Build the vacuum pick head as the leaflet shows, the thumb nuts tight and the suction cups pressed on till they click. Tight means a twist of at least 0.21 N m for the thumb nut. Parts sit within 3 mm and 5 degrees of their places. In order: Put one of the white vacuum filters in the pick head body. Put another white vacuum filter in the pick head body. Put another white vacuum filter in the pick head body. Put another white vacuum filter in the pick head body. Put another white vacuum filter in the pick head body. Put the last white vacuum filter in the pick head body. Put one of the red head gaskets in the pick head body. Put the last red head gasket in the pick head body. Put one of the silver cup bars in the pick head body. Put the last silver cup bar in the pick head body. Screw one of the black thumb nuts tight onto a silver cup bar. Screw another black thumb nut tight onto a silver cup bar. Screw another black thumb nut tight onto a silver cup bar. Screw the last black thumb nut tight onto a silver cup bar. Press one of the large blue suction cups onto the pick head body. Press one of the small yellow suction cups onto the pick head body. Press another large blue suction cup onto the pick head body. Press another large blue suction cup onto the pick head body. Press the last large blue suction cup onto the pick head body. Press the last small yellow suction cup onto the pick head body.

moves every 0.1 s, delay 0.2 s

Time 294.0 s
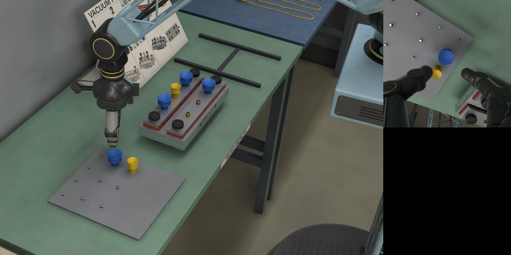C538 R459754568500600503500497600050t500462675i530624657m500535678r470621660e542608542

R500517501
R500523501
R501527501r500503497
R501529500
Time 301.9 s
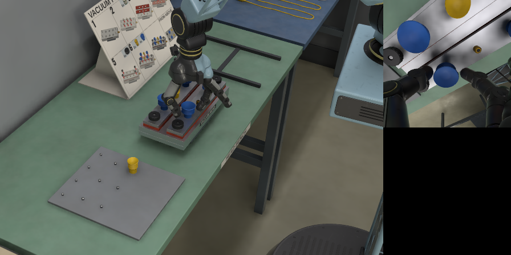C538 R508757601503600502589497545049t500462676i530611667m500534678r470610668e549594548

R497477497500501500500r500507494
R492472492500502500500i500503497
R481479479500504500500i500501499r500502498
R471490468500506500500
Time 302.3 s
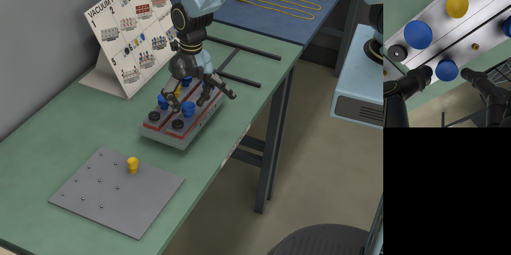C538 R507752601502600501589497545049t500462676i530624658m500535678r470622659e553591547

R466497462500507499500
R465499461500508500500e499521471
R465500463499510500500e498522473
R466501462499510500500
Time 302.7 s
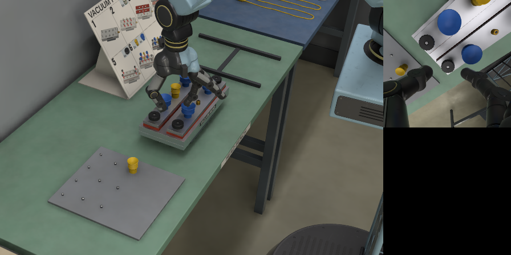C538 R496746588503600501593497537049t500462676i530625657m500535678r470624657e557593537

R465501462500509501500
R467503464500508501500
R474511471499506501500
R482519481499505501500
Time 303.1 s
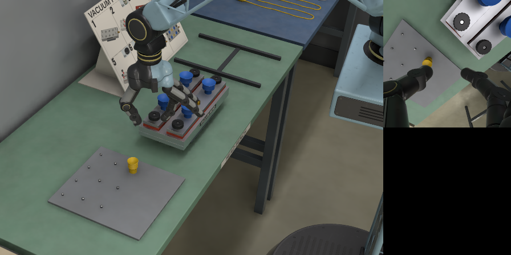C538 R480746572503600501597496523049t500462676i530625657m500535678r470624657e556603526

R491518491
R497514497499501501500
R500508500
hold
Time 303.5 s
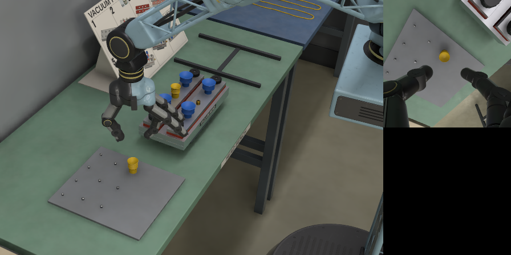C538 R472752563503600501599497515049t500462676i530625657m500535678r470624657e552612522

R500499501500500500500
hold
hold
R500506500t500502500m500498500
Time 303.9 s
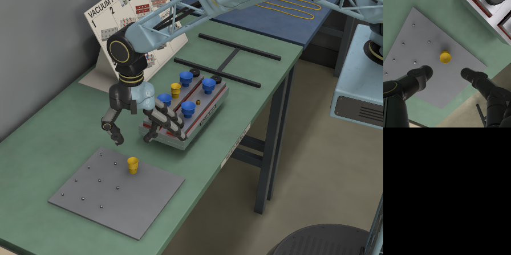C538 R472754562503600500599497515049t500462676i530625657m500535678r470624657e551613522

R500514500t500505500m500495500e495510497
R499521500m500495500e492515497
R499525500t500505500m500496500e491516498
R500528500t500506499i500498502m500491498r500498502
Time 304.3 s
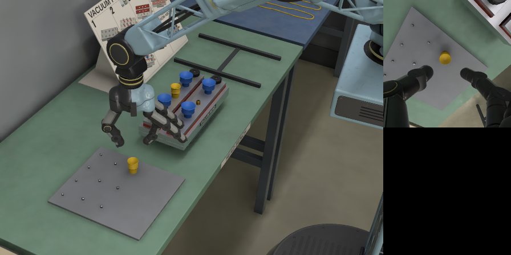C538 R472758563503600501599497515044t500465676i530625657m500532678r470624657e549617521

R501530500t500501500i500500499m500499500r500501500
R500526501t500501500i500500499
R501521501t500499501i500501499
R500514500
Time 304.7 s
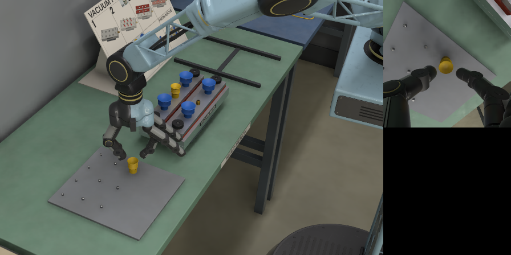C538 R471769562503600501599497515033t500469675i530624658m500526677r470624657e546623521

R500510500
R500505500
hold
hold
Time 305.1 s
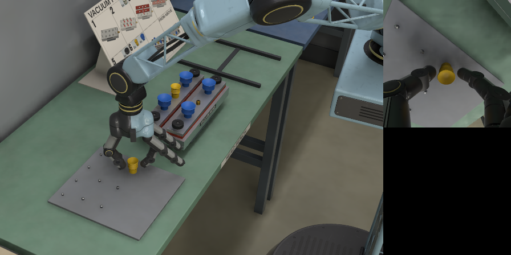C538 R471776562503600500599497515037t500468676i530625657m500529678r470623658e543627522

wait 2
Rt500505500m500496500
Rt500508500m500493500
Rt500511500m500490500
Rt500511500m500489500
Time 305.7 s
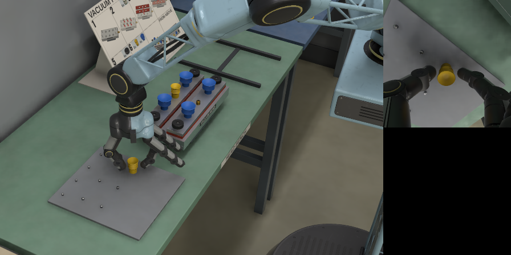C538 R471777562503600500599497515036t500469676i530625657m500528678r470623658e543627522

Rt500503499i500499501m500496499r500501499
Rt500504497i500494505m500492496r500498502
Rt500506496i500493506m500488494r500494505
Rt500507497i500492506r500491507
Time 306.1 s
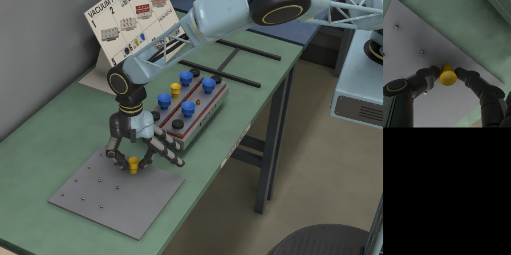C538 R471776562503600500599497515023t500476677i530625657m500522679r470623658e543627522

Rt500509498i500492506m500489497r500491507
Ri500492506r500494504
Rt500508498i500492505r500497502
Ri500492505
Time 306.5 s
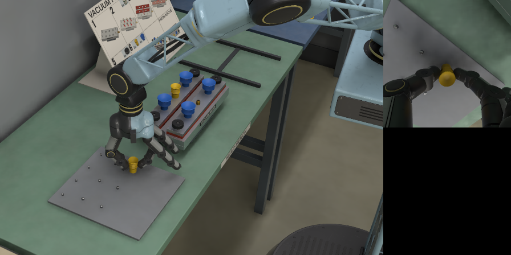C538 R471777562503600500599497515020t500477676i530615664m500520677r470612668e543627522

Ri500492505m500489496
R500496500i500492505
R500488500i500492505
R501477500
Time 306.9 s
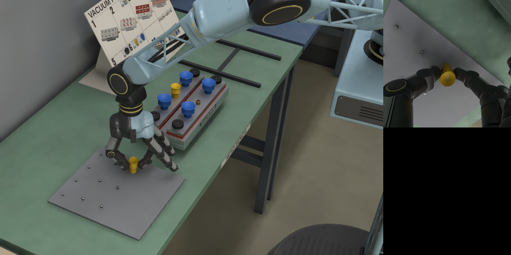C538 R471776562503600500599497515019t500478676i530605671m500520677r470606672e543627522

R501466500e513480497
R501455500e517474498
R501446501e520469500
R507448511e520467504
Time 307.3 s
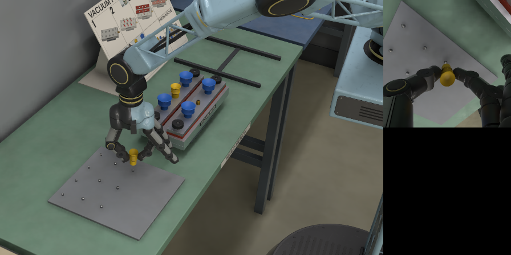C538 R471767562503600500599497515018t500478676i530598675m500519677r470606672e546621522

R520460526e517467510
R530476539e511470516
R535489546e505475520
R538498548e501480522
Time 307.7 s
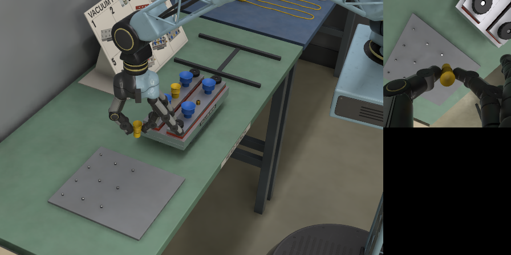C538 R476746568502600500599498515018t500478676i530598676m500519677r470606672e555606524

R538500548e499483524
R538500549e499484525
R538500549e498485527
R538500549e496486528
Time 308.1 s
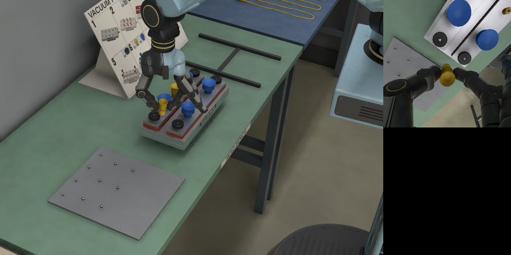C538 R492743588502600500599498515018t500478676i530598676m500519677r470606672e556596534

R538500548
R532506541
R522517528
R511523514
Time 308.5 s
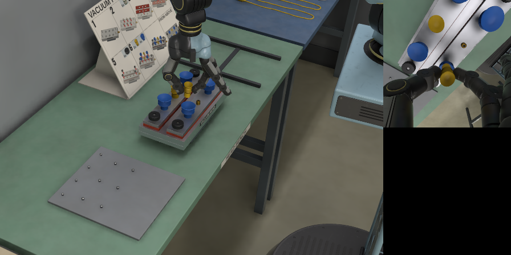C538 R509744609502600500599498515018t500478676i530598676m500519677r470606672e555589547

R504520505
R501512501
R501505500
R500501500
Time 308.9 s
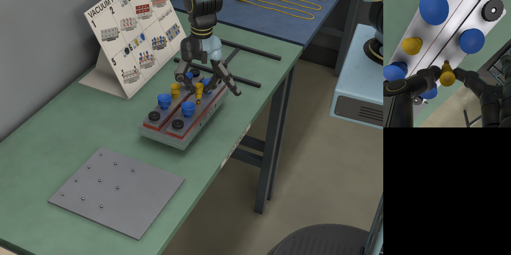C538 R515752617503600500599497515019t500478676i530598676m500520677r470606672e548592555

hold
hold
R500502501
R500505501
R500506500
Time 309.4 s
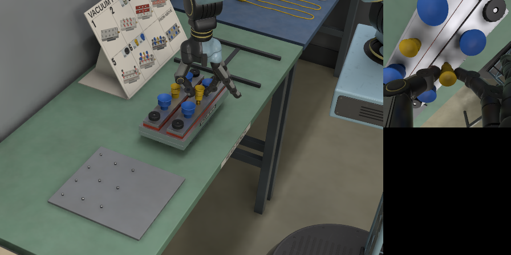C538 R515753617503600500599497515021t500477676i530598676m500521678r470606672e548592555

R500505499501499500500
hold
hold
hold
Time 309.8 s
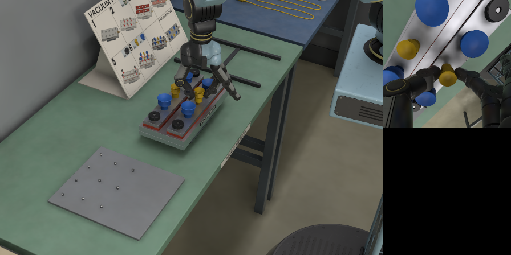C538 R515755617503600501599497515022t500477676i530598676m500522678r470606672e547594556

Rt500510496i500501499m500484495
R501501500t500518493i500503498m500473489r500505497
Rt500524489i500502499m500465483r500504497
R500502500i500499500m500465483r500503498
R500503501m500464483r500499500
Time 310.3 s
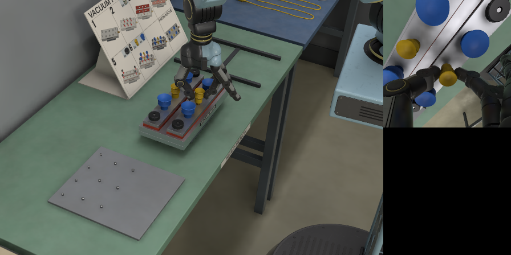C538 R515756617503600501599497516021t500477676i530599675m500521678r470608671e547594556

R500505501t500523490i500497501r500497502
R500505501i500497501
R500505501r500496502
R501505501r500498501
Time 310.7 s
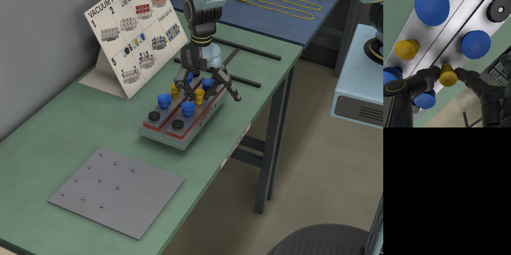C538 R515757617503600501599497516020t500478675i530597675m500521678r470607670e546595556

R501505501r500498501
R501505501r500497502
R501505501
R500500501
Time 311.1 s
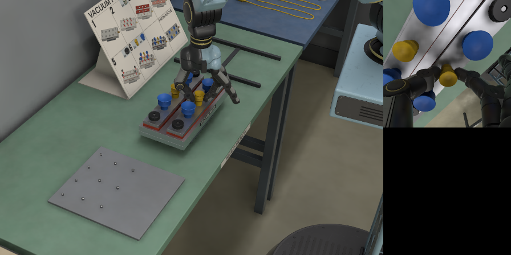C538 R515758617503600501599497516020t500478675i530595676m500521677r470604672e545595557

Rm500466484r500500499
hold
Rr500500499
Rm500465484r500496502
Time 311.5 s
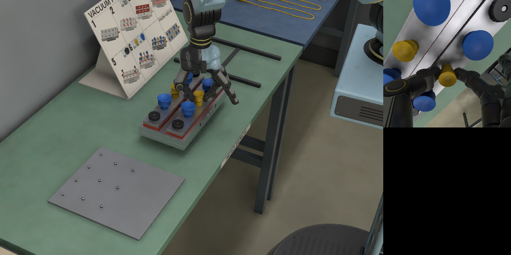C538 R515758617503600501599497516020t500477675i530595676m500521677r470601674e545595556

Rr500494503
R501500501t500512496m500482494r500498501
R501499501t500501500m500499500r500503498
Rt500499500m500501500
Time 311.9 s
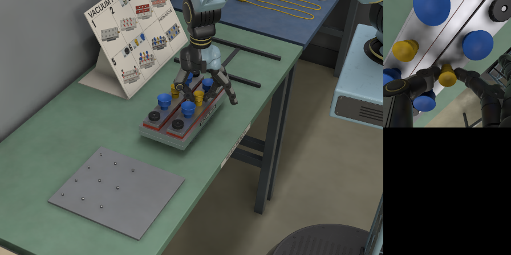C538 R515758617503600501599497516020t500477676i530595676m500521677r470597675e545595556

R500499501
Rt500500499
Rt500500499m500501500
Rt500496499i500502499m500504500r500502499
Rt500494500i500515492m500507500r500512493
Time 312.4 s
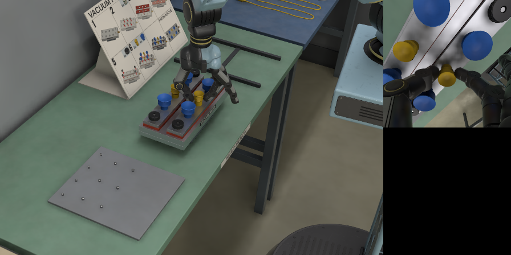C538 R515758617503600501599497516025t500474676i530595676m500523678r470601673e545595556

Rt500494500i500517491m500505500r500517489
Rt500497500i500516490r500517488
R501496500t500497500i500515489m500502500r500511492
R501490500t500495500i500512490m500505500r500508494
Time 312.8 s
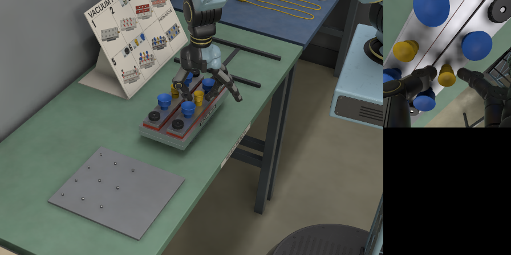C538 R515758617503600501599497516037t500469676i530611667m500529678r470616663e545595556

R500482500t500492500i500509493m500509500
R499473500t500490500m500511500r500502498
R499464502499500501500t500488500m500512500
R499457504t500490500m500509500
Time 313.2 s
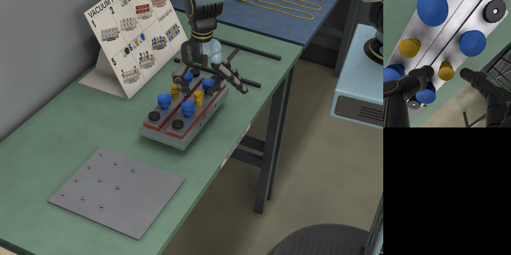C538 R515752617503600501599497516048t500463676i530623658m500535678r470624657e548592556

R498456507500500501500i500501500e526478496
R497461507500500501500e523482497
R497469507500500501500e518486500
R498478507e512491500
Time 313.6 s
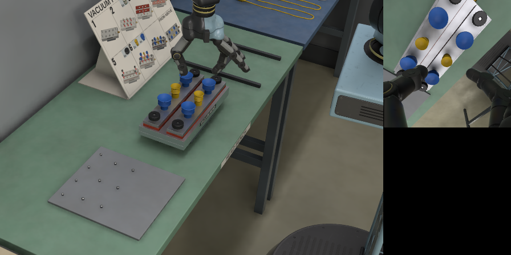C538 R514734619501600500599499516069t500453676i530625657m500545678r470624657e559582554

R499487504e506495500
R499495501e502499500
Re500501500
hold
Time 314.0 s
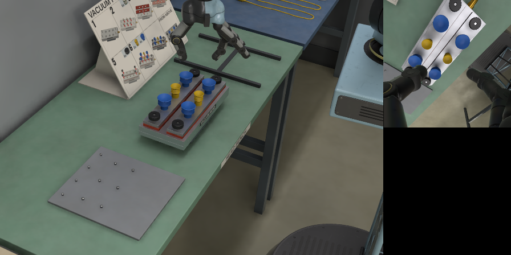C538 R514725621500600500599500515070t500452676i530624658m500545678r470624657e566577554

hold
hold
hold
hold
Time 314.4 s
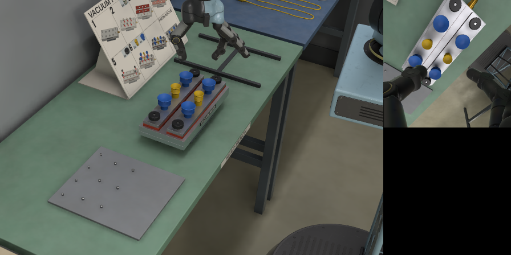C538 R514725621500600500599500515070t500452676i530624658m500545678r470624657e566577554

hold
hold
hold
hold
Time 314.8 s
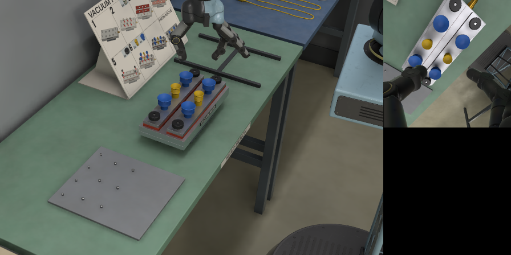C538 R514725621500600500599500515070t500452676i530624658m500545678r470624657e566577554

done
